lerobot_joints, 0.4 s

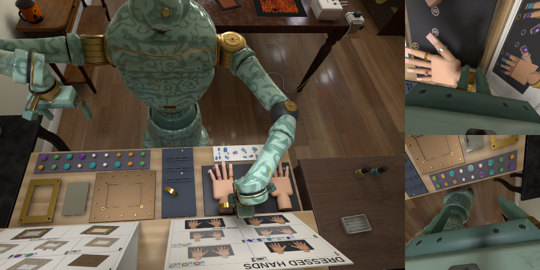R joints 141 70 -93 129 -110 134 -167, 368 -294 1045, 0 0 -100, 0 -100 0, 110. L joints 100 35 -83 72 123 -115 -14, 630 247 869, 0 0 -100, 100 2 0, 15. Torso joints 205. Base. Camera 784 75 1682, -47 7 -88, 5 100 5
{"right_j1.pos": 141.0, "right_j2.pos": 70.0, "right_j3.pos": -93.2, "right_j4.pos": 128.5, "right_j5.pos": -109.9, "right_j6.pos": 134.3, "right_j7.pos": -167.3, "right_grip.pos": 100, "left_j1.pos": 99.8, "left_j2.pos": 34.7, "left_j3.pos": -82.5, "left_j4.pos": 72.0, "left_j5.pos": 122.7, "left_j6.pos": -114.6, "left_j7.pos": -14.0, "left_grip.pos": 14, "t1.pos": 204.9, "forward.pos": 0.0, "left.pos": 0.0, "turn_left.pos": 0.0}

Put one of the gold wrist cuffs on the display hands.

{"right_j1.pos": 141.2, "right_j2.pos": 70.0, "right_j3.pos": -93.1, "right_j4.pos": 128.5, "right_j5.pos": -109.9, "right_j6.pos": 134.5, "right_j7.pos": -167.4, "right_grip.pos": 100, "left_j1.pos": 98.5, "left_j2.pos": 34.7, "left_j3.pos": -84.3, "left_j4.pos": 71.8, "left_j5.pos": 120.2, "left_j6.pos": -110.5, "left_j7.pos": -16.1, "left_grip.pos": 9, "t1.pos": 204.1, "forward.pos": 0.0, "left.pos": -0.1, "turn_left.pos": 0.0}
